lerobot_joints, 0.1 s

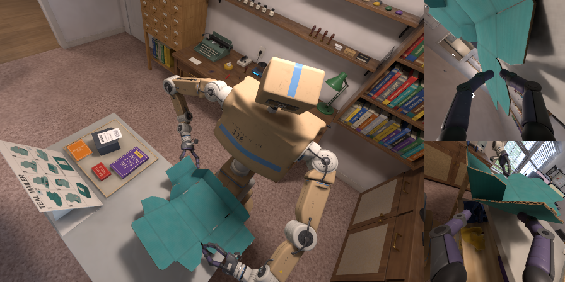R joints 20 72 -102 116 36 19 90, 247 -200 955, 54 80 -25, 76 -35 54, 87, tips 0 -52 146, 0 51 146. L joints 60 24 -77 31 -48 59 -18, 501 137 973, 14 -95 -26, 55 30 -78, 9, tips 0 18 146, 0 -8 146. Torso joints 611. Base. Camera 677 128 1932, -53 -30 -79, -64 75 15
{"right_j1.pos": 20.1, "right_j2.pos": 71.6, "right_j3.pos": -102.1, "right_j4.pos": 116.1, "right_j5.pos": 35.9, "right_j6.pos": 18.7, "right_j7.pos": 89.6, "right_grip.pos": 69, "right_thumb_x.pos": 0.0, "right_thumb_y.pos": -52.0, "right_thumb_z.pos": 145.9, "right_index_x.pos": 0.0, "right_index_y.pos": 51.4, "right_index_z.pos": 146.5, "left_j1.pos": 59.5, "left_j2.pos": 23.8, "left_j3.pos": -76.5, "left_j4.pos": 31.0, "left_j5.pos": -47.8, "left_j6.pos": 59.4, "left_j7.pos": -18.1, "left_grip.pos": 7, "left_thumb_x.pos": 0.0, "left_thumb_y.pos": 17.9, "left_thumb_z.pos": 145.9, "left_index_x.pos": 0.0, "left_index_y.pos": -7.8, "left_index_z.pos": 146.4, "t1.pos": 611.2, "forward.pos": 0.0, "left.pos": 0.0, "turn_left.pos": 0.0}

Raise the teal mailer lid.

{"right_j1.pos": 20.1, "right_j2.pos": 71.5, "right_j3.pos": -102.1, "right_j4.pos": 116.1, "right_j5.pos": 35.9, "right_j6.pos": 18.7, "right_j7.pos": 89.6, "right_grip.pos": 70, "right_thumb_x.pos": 0.0, "right_thumb_y.pos": -51.8, "right_thumb_z.pos": 145.9, "right_index_x.pos": 0.0, "right_index_y.pos": 52.4, "right_index_z.pos": 146.5, "left_j1.pos": 59.5, "left_j2.pos": 23.9, "left_j3.pos": -76.4, "left_j4.pos": 31.1, "left_j5.pos": -47.9, "left_j6.pos": 59.3, "left_j7.pos": -18.2, "left_grip.pos": 1, "left_thumb_x.pos": 0.0, "left_thumb_y.pos": 12.7, "left_thumb_z.pos": 144.3, "left_index_x.pos": 0.0, "left_index_y.pos": -0.4, "left_index_z.pos": 143.4, "t1.pos": 611.2, "forward.pos": 0.0, "left.pos": 0.0, "turn_left.pos": 0.0}
